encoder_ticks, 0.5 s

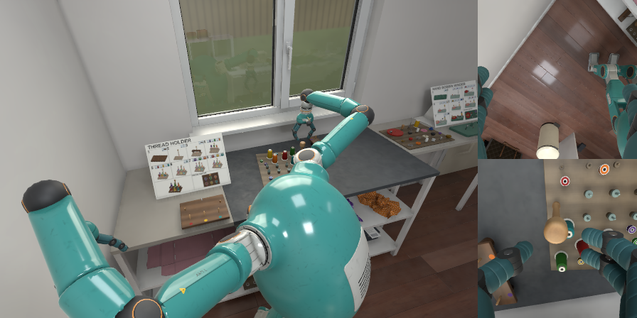R joints 98 137 -83 101 111 -90 -55, 256 -616 225, 0 0 -100, 74 67 1, 47, tips 0 -33 145, 12 32 147, -12 32 147. L joints 68 129 -29 101 -54 106 -80, 315 484 359, 0 0 -100, 0 -100 0, 126, tips 0 75 145, 12 -74 147, -12 -74 147. Torso joints 428. Base. Camera -195 528 892, 52 -65 -56, -80 -60 -6
3167,3602,1109,3194,3310,1022,1424,47,0,-33,145,12,32,147,-12,32,147,2826,3514,1716,3194,1428,3250,1143,126,0,75,145,12,-74,147,-12,-74,147,428,0,0,2048

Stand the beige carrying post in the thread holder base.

3163,3607,1094,3209,3305,1042,1427,48,0,-33,145,12,32,146,-12,32,146,2825,3514,1716,3194,1428,3250,1143,126,0,75,145,12,-74,147,-12,-74,147,429,0,0,2048
